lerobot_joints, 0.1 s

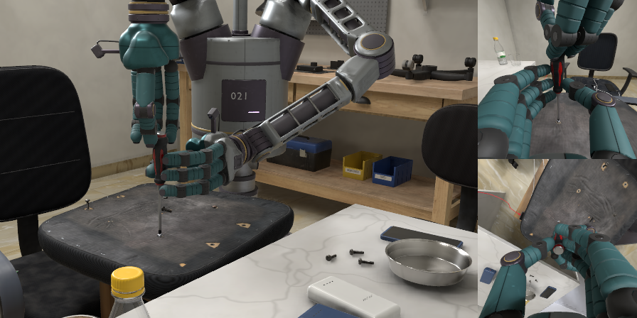R joints 23 60 35 70 -56 67 -149, 838 -262 207, 0 0 -100, -99 12 0, 19, tips 0 -21 231, 37 7 232, 0 26 234, -37 21 235. L joints 32 104 41 88 118 43 -136, 828 -238 114, 74 -67 -1, -67 -74 0, 17, tips 0 25 232, 37 -27 234, 0 -21 235, -37 -15 234. Torso joints 175. Camera 2074 -178 461, -97 8 -25, 8 100 1
{"right_j1.pos": 22.8, "right_j2.pos": 60.0, "right_j3.pos": 34.8, "right_j4.pos": 70.0, "right_j5.pos": -55.7, "right_j6.pos": 66.7, "right_j7.pos": -148.5, "right_grip.pos": 9, "right_thumb_x.pos": 0.0, "right_thumb_y.pos": -21.3, "right_thumb_z.pos": 231.0, "right_index_x.pos": 36.8, "right_index_y.pos": 6.5, "right_index_z.pos": 232.0, "right_middle_x.pos": 0.0, "right_middle_y.pos": 25.6, "right_middle_z.pos": 234.1, "right_ring_x.pos": -36.8, "right_ring_y.pos": 21.5, "right_ring_z.pos": 234.7, "left_j1.pos": 31.8, "left_j2.pos": 103.9, "left_j3.pos": 40.7, "left_j4.pos": 87.8, "left_j5.pos": 118.2, "left_j6.pos": 43.0, "left_j7.pos": -135.5, "left_grip.pos": 9, "left_thumb_x.pos": 0.0, "left_thumb_y.pos": 25.0, "left_thumb_z.pos": 231.7, "left_index_x.pos": 36.8, "left_index_y.pos": -26.8, "left_index_z.pos": 234.5, "left_middle_x.pos": 0.0, "left_middle_y.pos": -20.7, "left_middle_z.pos": 234.8, "left_ring_x.pos": -36.8, "left_ring_y.pos": -14.7, "left_ring_z.pos": 234.5, "t1.pos": 174.9}

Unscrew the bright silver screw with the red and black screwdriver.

{"right_j1.pos": 21.9, "right_j2.pos": 58.9, "right_j3.pos": 32.6, "right_j4.pos": 71.4, "right_j5.pos": -53.9, "right_j6.pos": 65.1, "right_j7.pos": -129.0, "right_grip.pos": 10, "right_thumb_x.pos": 0.0, "right_thumb_y.pos": -21.9, "right_thumb_z.pos": 230.8, "right_index_x.pos": 36.9, "right_index_y.pos": 8.5, "right_index_z.pos": 232.0, "right_middle_x.pos": 0.0, "right_middle_y.pos": 26.4, "right_middle_z.pos": 233.8, "right_ring_x.pos": -36.9, "right_ring_y.pos": 22.0, "right_ring_z.pos": 234.5, "left_j1.pos": 31.8, "left_j2.pos": 104.0, "left_j3.pos": 40.7, "left_j4.pos": 87.8, "left_j5.pos": 118.3, "left_j6.pos": 43.0, "left_j7.pos": -135.6, "left_grip.pos": 1, "left_thumb_x.pos": 0.0, "left_thumb_y.pos": 20.0, "left_thumb_z.pos": 229.7, "left_index_x.pos": 36.9, "left_index_y.pos": -23.0, "left_index_z.pos": 233.4, "left_middle_x.pos": 0.0, "left_middle_y.pos": -15.8, "left_middle_z.pos": 232.9, "left_ring_x.pos": -36.9, "left_ring_y.pos": -10.8, "left_ring_z.pos": 232.9, "t1.pos": 175.5}
